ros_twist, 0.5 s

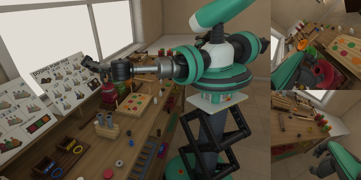R 462 -326 208, -1 -1 -100, 98 -18 0, 32, tips 16 23 125, 23 70 126, 6 70 126, -10 40 66, -22 39 60. L 468 511 182, 0 -1 -100, -45 89 -1, 27, tips 25 -25 124, 23 -70 125, 4 -66 125, -10 -42 56, -22 -42 51. Base. Camera -565 710 670, 81 -32 -48, -42 -90 -10

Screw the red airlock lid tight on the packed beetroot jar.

right_twist: {linear: {x: 0.000, y: 0.000, z: 0.000}, angular: {x: 0.00, y: 0.00, z: 0.00}}
right_gripper: {position: 0.032}
right_thumb: {thumb_x: 0.000, thumb_y: 0.000, thumb_z: 0.000}
right_index: {index_x: 0.000, index_y: 0.000, index_z: 0.000}
right_middle: {middle_x: 0.000, middle_y: 0.000, middle_z: 0.000}
right_ring: {ring_x: 0.000, ring_y: 0.000, ring_z: 0.000}
right_little: {little_x: 0.000, little_y: 0.000, little_z: 0.000}
left_twist: {linear: {x: 0.003, y: 0.001, z: 0.000}, angular: {x: 0.00, y: -0.01, z: -0.12}}
left_gripper: {position: 0.012}
left_thumb: {thumb_x: 0.009, thumb_y: 0.027, thumb_z: 0.012}
left_index: {index_x: 0.002, index_y: -0.014, index_z: 0.004}
left_middle: {middle_x: -0.001, middle_y: -0.010, middle_z: 0.004}
left_ring: {ring_x: 0.000, ring_y: 0.000, ring_z: 0.000}
left_little: {little_x: 0.000, little_y: 0.000, little_z: 0.000}
cmd_vel: {linear: {x: 0.000, y: 0.000}, angular: {z: 0.000}}
